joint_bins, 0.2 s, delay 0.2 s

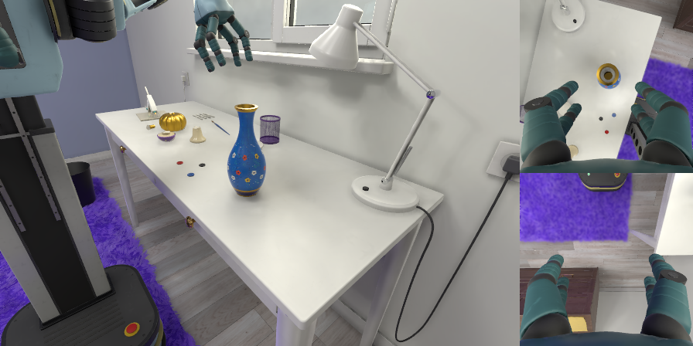R joints 113 -13 -102 28 -65 102 131, 553 27 366, 0 0 -100, 0 100 0, 112, tips 19 -66 131, 19 66 131, -19 66 131, -19 -66 131. L joints 68 136 -50 139 -73 75 -65, 288 454 329, 34 15 -93, 27 -96 -6, 76, tips 18 46 131, 19 -46 131, -19 -46 131, -19 46 131. Torso joints 684. Camera 817 103 371, -68 57 -46, 64 77 2

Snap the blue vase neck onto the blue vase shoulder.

done
